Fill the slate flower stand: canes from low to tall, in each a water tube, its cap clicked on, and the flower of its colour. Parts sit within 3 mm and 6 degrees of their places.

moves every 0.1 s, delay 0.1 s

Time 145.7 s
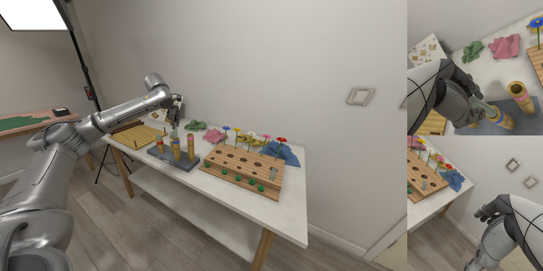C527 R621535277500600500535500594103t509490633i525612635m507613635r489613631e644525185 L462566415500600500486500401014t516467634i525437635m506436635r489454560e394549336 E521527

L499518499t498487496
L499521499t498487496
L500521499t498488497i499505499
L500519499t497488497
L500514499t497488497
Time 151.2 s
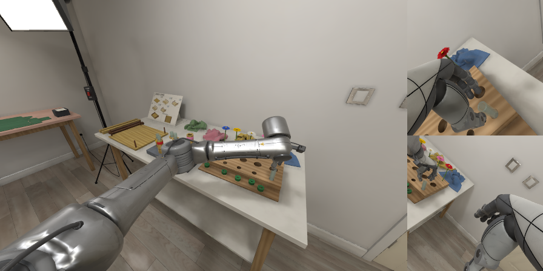C527 R620535277500600500535500594103t509490633i525612635m507613635r489613631e643525185 L581596372500600500434500425036t514475634i526423635m507423635r489456571e476567348 E521527

hold
hold
L498499500
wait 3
L498503499t500497500i500504500m500503500
L498508499t501496500i500505500m500505500
L499516499t501496500i500505500m500505500
L499520499t501496500i499505500m500505500e500510498
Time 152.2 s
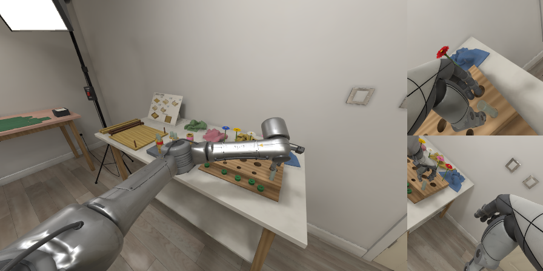C527 R620535277500600500535500594103t509490633i525612635m507613635r489613631e643525185 L580598372500600500434500425030t515473634i526426635m507426635r489456571e476568348 E521527

L499518499i500505500m500505500e500508498
L499511499t500497500i500505500m500505500
L499506499t500497500i500505500m500505500
Lt501497500i500505500m500505500
Lt501496500i500505500m500505500
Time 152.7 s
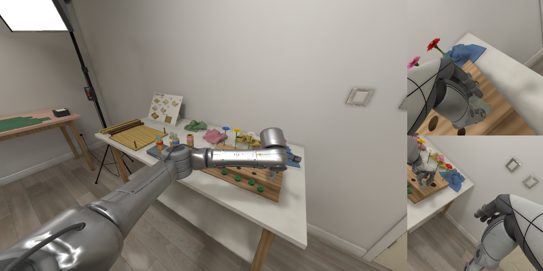C527 R620536277500600500535500594103t509490633i525612635m507613635r489613631e644526185 L580607372500600500434500425018t516468634i526434636m506434635r489456571e475573347 E521527

Lt500498499i499502499m500502499
L498499499t501490497i499504498m500504497r500500499
Lt502482494i498507497m500507496r500500497
Lt502480494i498509497m500508496
Lt502481494m500509496r500500497
